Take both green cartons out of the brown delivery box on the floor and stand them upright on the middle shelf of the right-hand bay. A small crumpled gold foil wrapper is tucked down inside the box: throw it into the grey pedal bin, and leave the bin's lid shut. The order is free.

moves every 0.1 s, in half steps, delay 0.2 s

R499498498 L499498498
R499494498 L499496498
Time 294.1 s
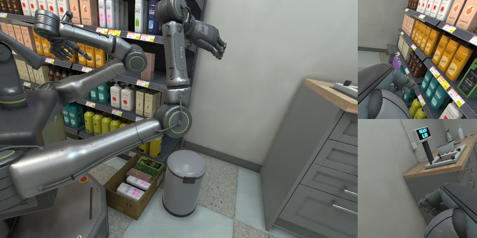C526 R524504441513552584599492489114t518487647i525624648m505625649r485625645l467623622e499559373 L375535472536563569589500454114t518513647i525376648m505376649r485375645l467377622e447527457

R499486498e500490500 L499486498e502494503
R499472498e500476500 L497472500e502480503
R498456497e500462500 L497456500e502462503
R496442498e500448500 L497442500e501452504
R499430498e499436498 L499430498e499444506
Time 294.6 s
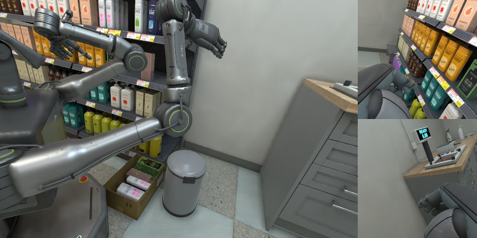C526 R524502441513552584599492489114t518487647i525624648m505625649r485625645l467623622e499556373 L375533472535564569589500454114t518513647i525376648m505376649r485375645l467377622e447524458

R499428498e499434498 L499430498e499444506
R499432498e499438498 L499434498e501446504
R499438498e500444500 L499442498e502450503
R499442498e500448500 L499444498e504452502
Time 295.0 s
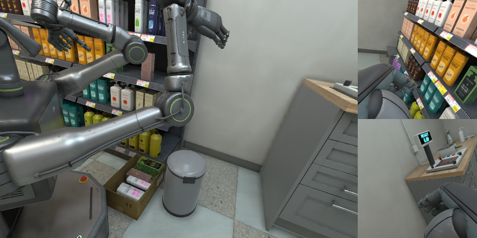C526 R524491441513552584599492489114t518487647i525624648m505625649r485625645l467623622e498545372 L375522472535564569589500454114t518513647i525376648m505376649r485375645l467377622e447513458

R499442498e500448500 L499444498e504452502
R496442498e500448500 L499444498e504452502
R496444498e501450502 L499444498e504452502
R497442500e501448502 L499442498e504450502
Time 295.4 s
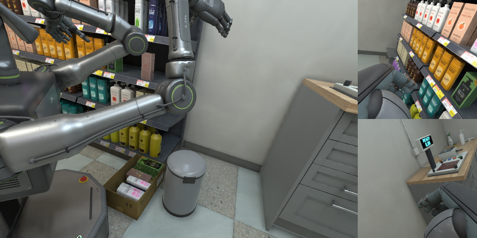C526 R524482441513552584599492489114t518487647i525624648m505625649r485625645l467623622e498535372 L375513472535564569589500454114t518513647i525376648m505376649r485375645l467377622e447504458

R499444498e501448502 L497442500e504450502
R499440498e500446500 L497440500e502448503
R498442497e502448499 L497442500e504450502
R499446498e503452500 L499448498e506452501
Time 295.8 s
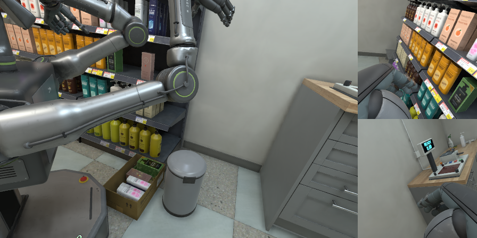C526 R524472441513552584599492489114t518487647i525624648m505625649r485625645l467623622e498526373 L375503472535564569589500454114t518513647i525376648m505376649r485375645l467377622e447495458

R499456498e503462500 L499458498e510460497
R499470498 L499472498e509476498
L499484498
hold
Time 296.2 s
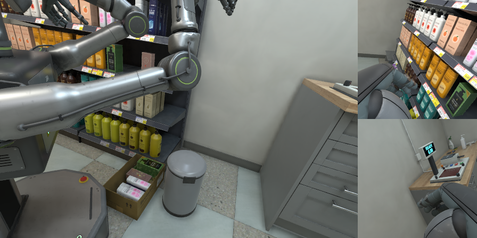C526 R524464441513552584599492489114t518487647i525624648m505625649r485625645l467623622e499519373 L375495472536564569589500454114t518513647i525376648m505376649r485375645l467377622e447487457

hold
hold
hold
hold
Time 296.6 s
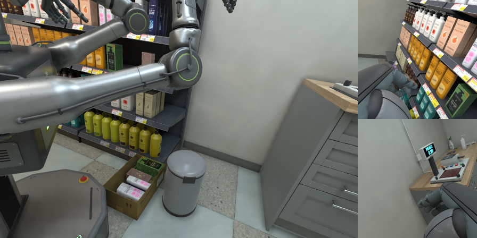C526 R524463441513552584599492489114t518487647i525624648m505625649r485625645l467623622e499518373 L375494472536564569589500454114t518513647i525376648m505376649r485375645l467377622e447486457

hold
Lt517490503i501493497m500497500
Lt554458497i502479490m500483497r499492498l499498499
Lt569423477i505464477m500468491r498479492l496495497
Lt546401453i505463473m500458481r495463479l491487490
Lt499408446i505472475m501463477r495466478l488479481
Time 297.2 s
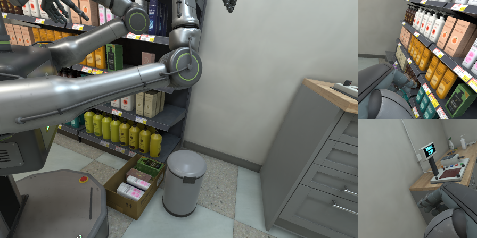C526 R524463441513552584599492489114t518487647i525624648m505625649r485625645l467623622e499518373 L375494472536564569589500454106t559487648i526363643m505363648r485369643l466376622e447486458

Lt477442465i502486486m501479485r497483487l491483484
Lt480475485m500490492r499493493
Lt490496501i501501501m500505505r500499498l498496495
Lt494507510i502509508m500556527r501524516l500507507
